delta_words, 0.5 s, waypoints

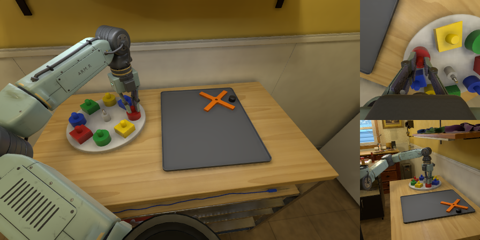R -186 410 474, 0 100 0, -78 0 -63, 17. Base. Head -7 45. Camera 1347, 0 71 70, 100 0 0

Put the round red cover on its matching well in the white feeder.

R right 20 up 10 near 4 tipaway 0 open 43 B499500500
